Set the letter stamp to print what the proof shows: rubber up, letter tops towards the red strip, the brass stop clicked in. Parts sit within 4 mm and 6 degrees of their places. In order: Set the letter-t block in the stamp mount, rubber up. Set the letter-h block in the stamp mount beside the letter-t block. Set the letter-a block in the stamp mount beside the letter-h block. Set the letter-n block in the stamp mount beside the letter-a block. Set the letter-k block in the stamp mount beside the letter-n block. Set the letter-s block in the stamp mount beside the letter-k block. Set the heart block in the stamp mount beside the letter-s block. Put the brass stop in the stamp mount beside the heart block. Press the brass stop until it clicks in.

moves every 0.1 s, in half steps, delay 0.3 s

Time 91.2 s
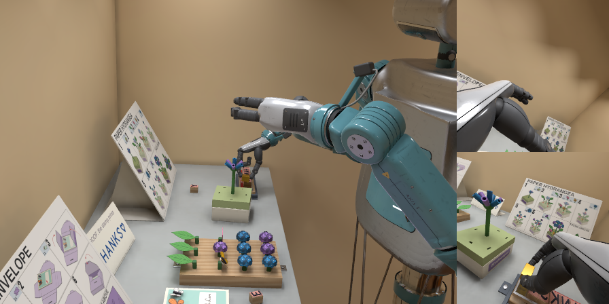C519 R526654652488589457401486499010t515529624i515565625m507544563e615618635 L525548468490513599599499511096t515512623i521394624m504394625e607593416

hold
hold
R501502503
R501504507
R500504509
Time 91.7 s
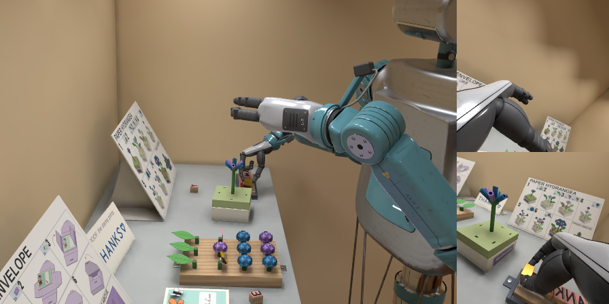C519 R527656651488589456401486499010t515529624i515565625m507544563e615618635 L525548468490513599599499511096t515512623i521394624m504394625e607593416

R500504509
R500506504
R502508501
R504506500
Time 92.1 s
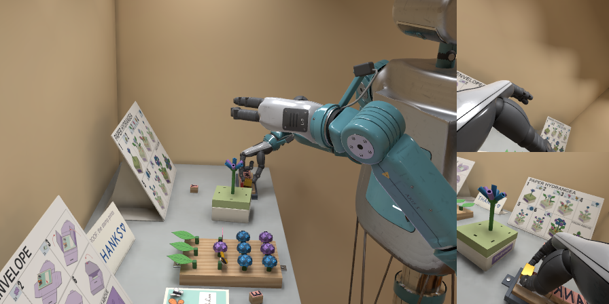C519 R527657653488589456401486499010t515529624i515565625m507544563e614618636 L525548468489513599599499511096t515512623i521394624m504394625e607593416

R504504500500500496500
R500504500500500491500
R498506499500500487500
R496506500499500484500
